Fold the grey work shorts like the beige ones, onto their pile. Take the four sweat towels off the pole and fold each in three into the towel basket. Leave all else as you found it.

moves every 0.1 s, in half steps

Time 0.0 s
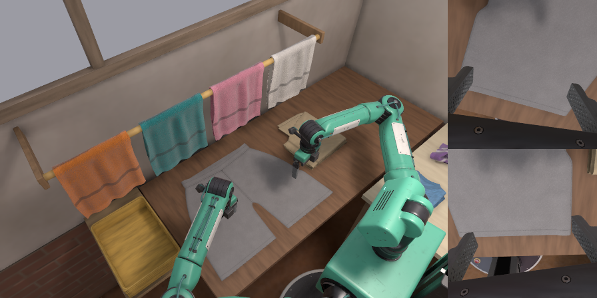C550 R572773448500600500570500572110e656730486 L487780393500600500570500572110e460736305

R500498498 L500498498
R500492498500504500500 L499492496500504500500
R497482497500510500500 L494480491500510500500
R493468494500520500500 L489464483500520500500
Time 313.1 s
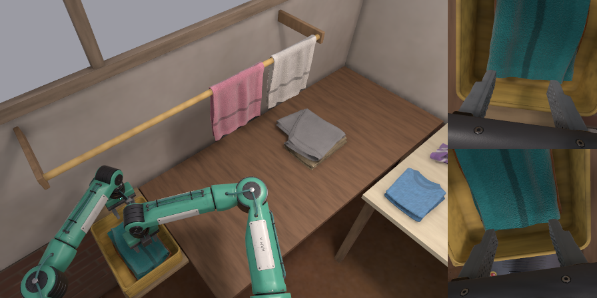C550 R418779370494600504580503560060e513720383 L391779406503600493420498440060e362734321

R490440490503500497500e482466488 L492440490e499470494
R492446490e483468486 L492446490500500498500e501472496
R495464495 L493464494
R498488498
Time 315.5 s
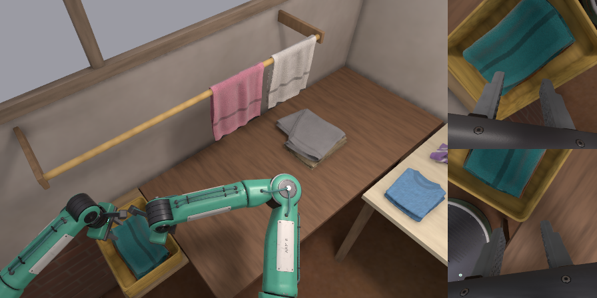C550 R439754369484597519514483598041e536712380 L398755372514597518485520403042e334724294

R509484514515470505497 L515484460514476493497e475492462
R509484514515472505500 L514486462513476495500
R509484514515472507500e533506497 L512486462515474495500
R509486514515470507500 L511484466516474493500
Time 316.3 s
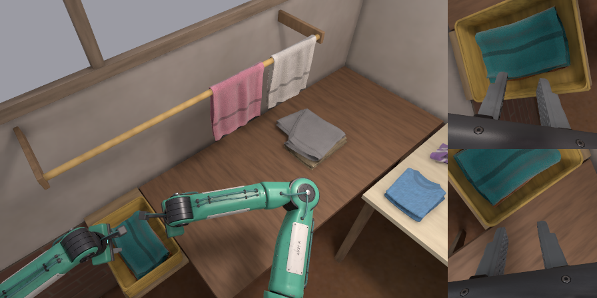C550 R442749375465589529475462589034e550716379 L402749359510589544524541412035e326720280

R508484512517472508497 L503486486516476493497
R506484511518474510500 L502484492517480496500
R503482513520478512500 L500484500521486498500
R503482515521486515500 L501484504526496502500
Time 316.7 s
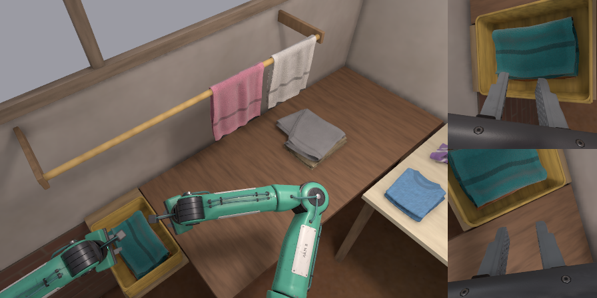C550 R443745378452581533463447577031e557720378 L402746359506581558536552423032e325719277

R501482515525490518500 L500482508532504505500
R499482516526492520500e535516489 L497480512533508507500e490508479
R498480518526494522500 L499480516533508507500
R498480518526494522500 L498480518533506507500
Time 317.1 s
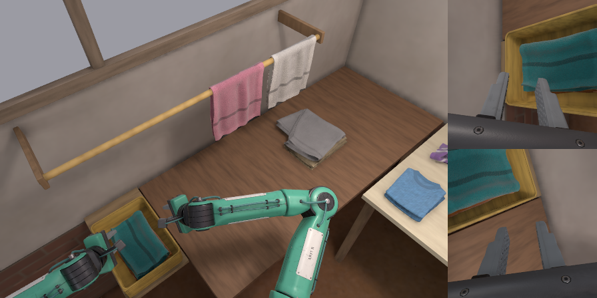C550 R443742382439566544469429563031e565723376 L402742362505566575529571436032e322721272

R499480516524494521500 L498482520532506505500
R497484514521494517500 L498484520526506503500
R498488508516496512500 L499488514518506504500
R499492504509498508500 L499492506510504502500
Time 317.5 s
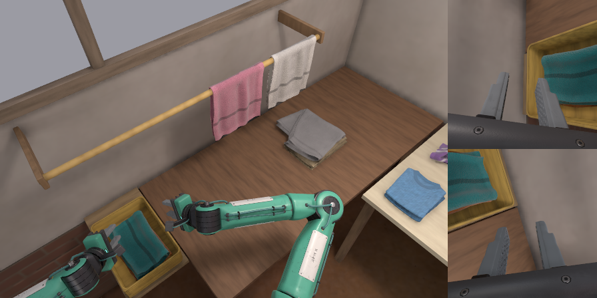C550 R442739385431552550475418552031e569728375 L401739366507553585524582447032e321725271

L500496500504500501500
hold
hold
hold
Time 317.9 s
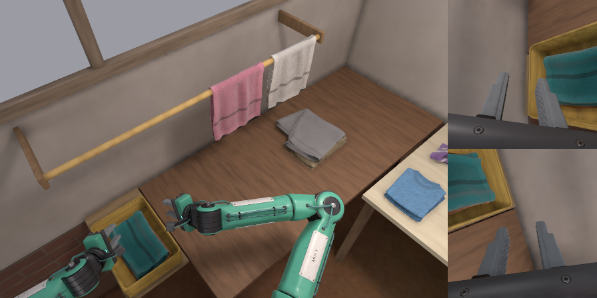C550 R442739385430552549476418552031e570728375 L401739366506552585524582448032e321725271

B499494502
B496483505
B494470509
B491459512
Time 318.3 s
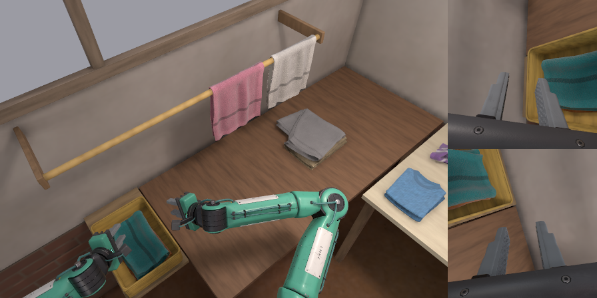C550 R448739386429552548474418551031e575728377 L407739366505552585526582449032e327725270

B489449515
B488442518
B488439519
B487436519
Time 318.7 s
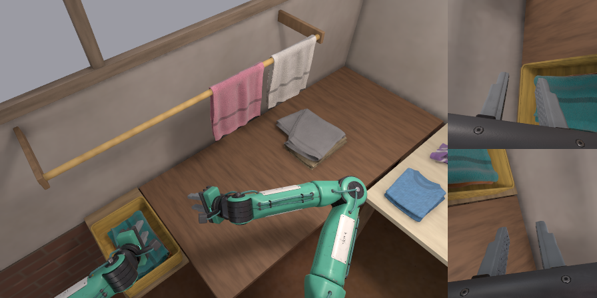C550 R465739391427552544472418550031e591728388 L426739369500552585528582450032e349725268

B487437519
B488440518
B489446516
B491454514
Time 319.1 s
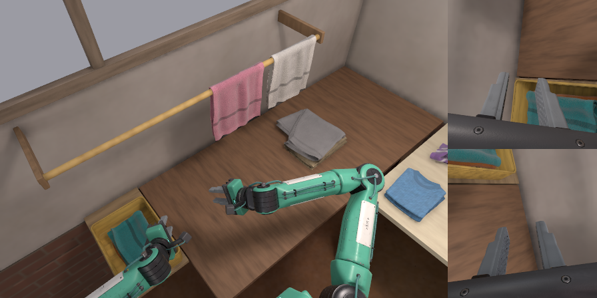C550 R483739397425552541470418548031e609728400 L445739372496552585530582452032e373725268

B493464511
B495476507
B497488504
B499493501
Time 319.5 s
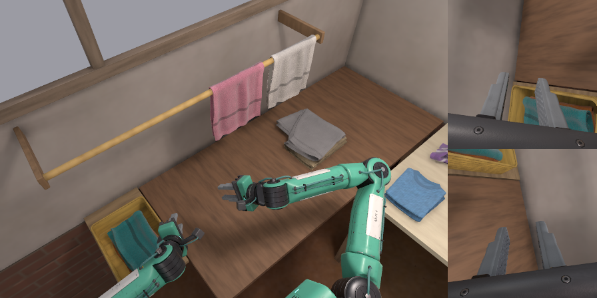C550 R488739399424552539469418548031e616728406 L451739374494552585531582452032e384725268

R497498495 B500488501
B501477502
B501466504
B500456505
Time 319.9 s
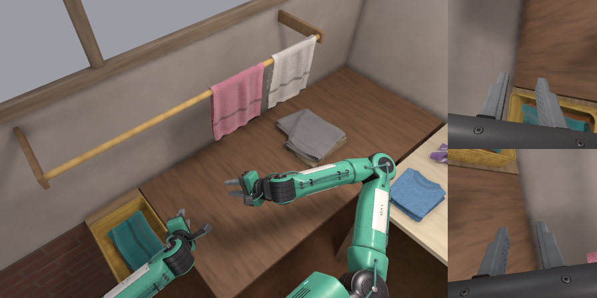C550 R496739404424552539468418547031e623728411 L458739379494552585532582452032e391725272

B500447505
B501442506
B501437507
B501433507
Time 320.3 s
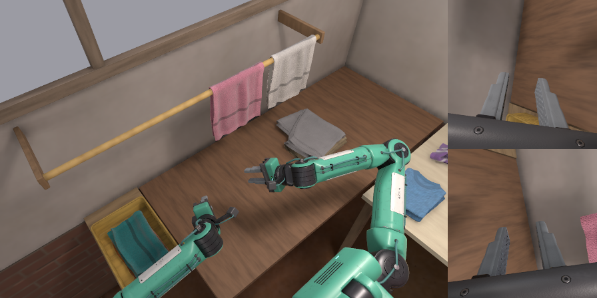C550 R515739418423552537467418547031e640728426 L478739392492552585533582453032e411725283

B501431507
B501431507
B501434507
B501438506
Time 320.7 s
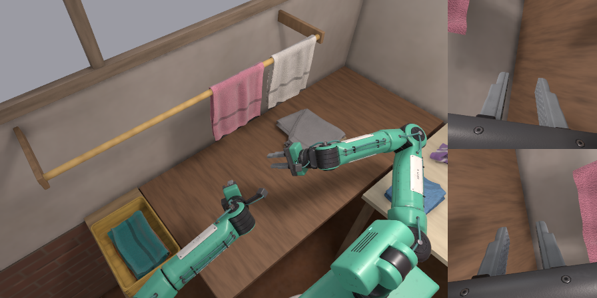C550 R536739433422552536467418546031e661728444 L499739407490552585534582454032e435725297

B501442506
B500451505
B500459504
B500469503
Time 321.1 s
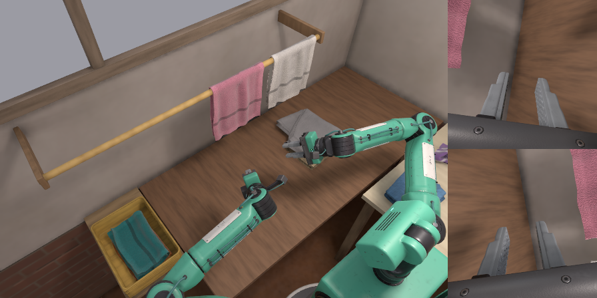C550 R550739444422552534466418546031e676728458 L514739417489552585534582454032e452725307

B501479502
B500491501
hold
hold
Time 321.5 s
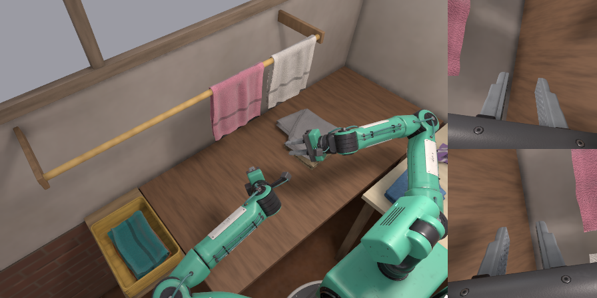C550 R552739446422552534466418546031e680728462 L516739419489552585535582454032e457725309

hold
hold
hold
hold
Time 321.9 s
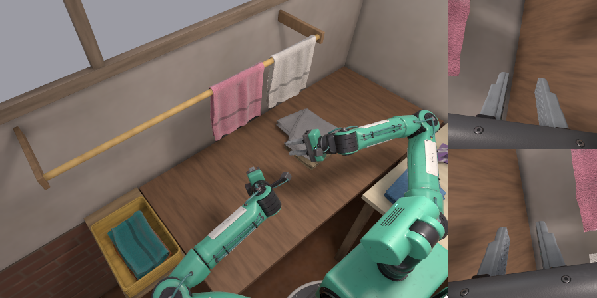C550 R552739446422552534466418546031e680728462 L516739419489552585534582454032e457725310

hold
R500498502505500503500 L500498502505500505500
R497496505512500509500 L500496508512500509500
R496496511519500514500 L499496514521500515500
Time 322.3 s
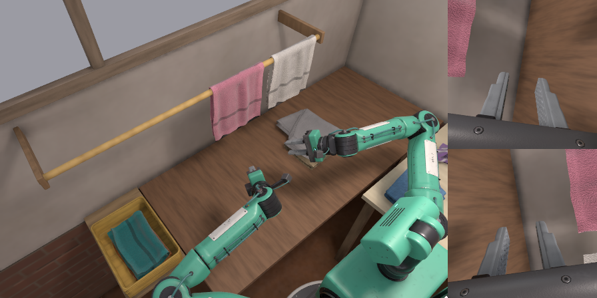C550 R552738447419546537469414540031e680729462 L516739420487546588531586459032e457726310

R493496515526500520500 L498496518527500518500
R490498516528500522500 L496496520528500520500
R490498520528500522500 L491496521528500520500
R489498522528500520500 L489496522528500520500
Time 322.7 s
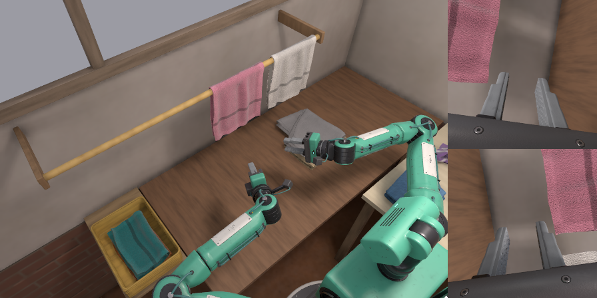C550 R549738452414525544484404522031e682736463 L515738425481525595517596478032e456731312

R489498522528500520500 L487498522528500520500
R489498524528500522500 L483498521528500522500e497538505
R486500526528500522500 L481498521530500521500e497542503
R486500528528498520500 L479498522530500521500e496546501
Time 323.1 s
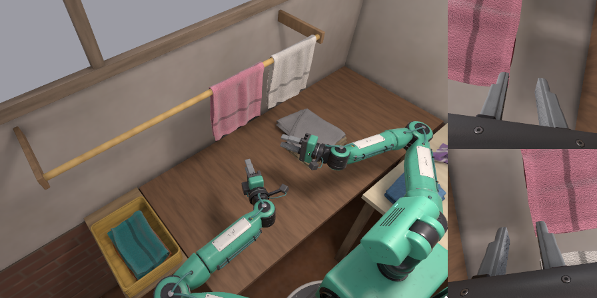C550 R546738457412502547499400502031e682745463 L511738430479502598501600498032e455739314

R485502530530498521500 L477502522530502521500
R485504534530498521500 L472502525528502522500
R482506535528498520500e490552500 L470506526528502522500
R479506539528498522500e486556499 L465506529528502520500
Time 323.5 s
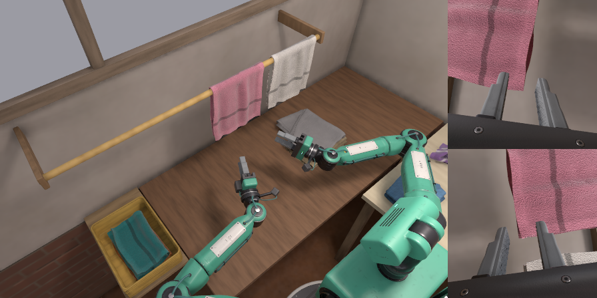C550 R543740465412479543514403481031e681756463 L505740436482479596485597518032e455750313

R479506541530498523500 L465506529528502520500
R481506541530498521500 L465506529530502523500
R483508539528498520500 L467508528530502523500e508552510
R484506537528498520500 L468504526528502520500
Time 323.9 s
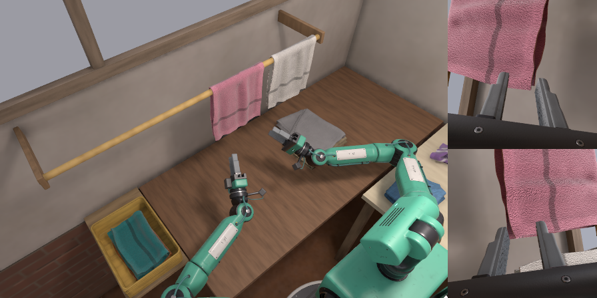C550 R538741474416457535529412462031e677770462 L497741443488457590471588538032e456762314

R484506535530498521500 L470504524528502522500
R484504535528500520500 L470504524528502522500
R485504534528500520500 L471502522528502522500
R488502526523498517500 L478500516523502517500
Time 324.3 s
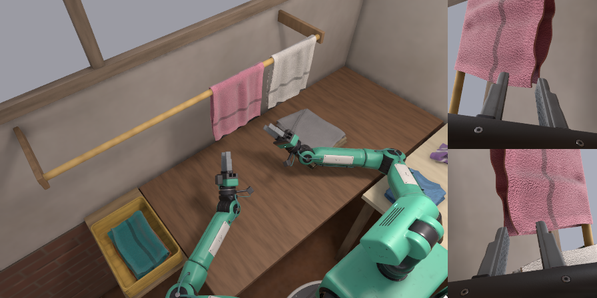C550 R535743482424440524541427446031e670782460 L490743448498440580459573554032e458770318

R495500515518498512500 L485500511516500512500
R499496506511500506500 L493498505509500506500
hold
hold
hold
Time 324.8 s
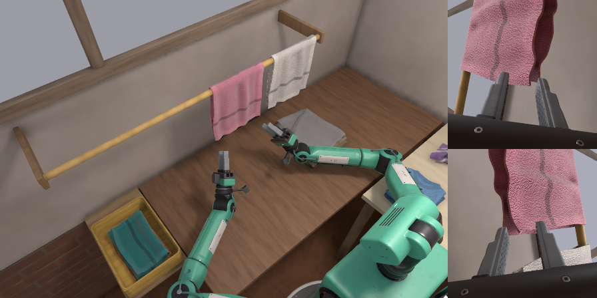C550 R534743484426435519544432442031e667782461 L489743449501435576456568558032e459771320

R500498498
hold
L502498498
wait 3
R498496500502500502500 L500496502502500502500
R493494505503500503500 L497496505505500503500
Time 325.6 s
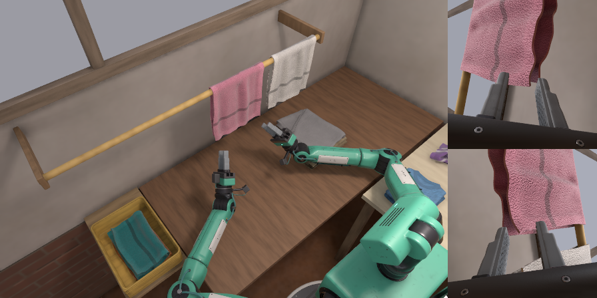C550 R533743484427435519545433441031e666782461 L489743450501435576455567559032e459771320

R488492508505500505500 L494494509507500506500
R485488511507500508500 L494494511509500506500
R484486509509500508500 L496490511509500506500
R484486509509502506500 L496490511509498506500
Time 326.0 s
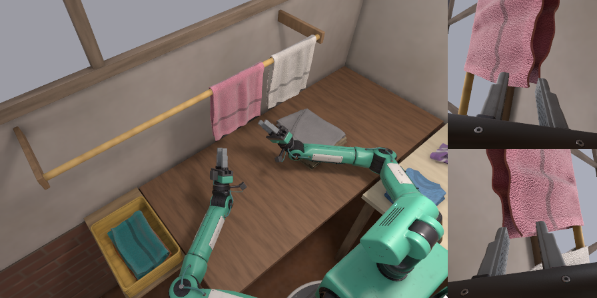C550 R530741486430430516548438438031e661781462 L487741453504430572452562563032e460771324

R486486507509502508500 L497488512509498506500
R487484505509502508500 L499488512509500506500
R485484505507500506500 L497488512509500506500
R485482503505500505500 L497488512507500504500
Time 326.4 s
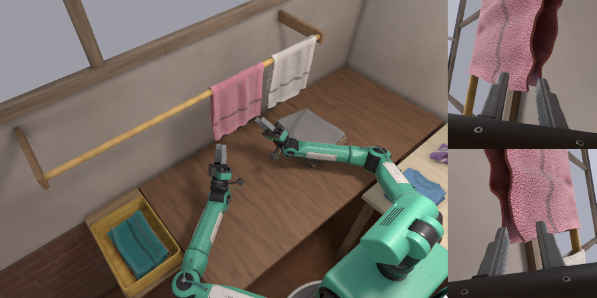C550 R527738488434426512550444434031e655780462 L487739456507426567450555566032e462771328

R487482501505502505500 L502484511507498504500
R485480501505502505500 L504482511507498504500
R485480501503500505500 L503480513507500504500
R486480499503500505500 L503480513507500504500
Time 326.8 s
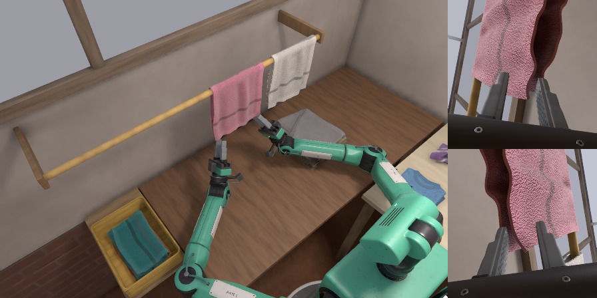C550 R523734489437423510552448432031e650779463 L487736459509423563448550569032e463770333

R486480499503500505500 L504478511505498503500e509486526
R486478499503502503500 L506480511504498501500
R486478499503502503500 L504480511504500501500
R486478497505500503500 L504480511503500503500
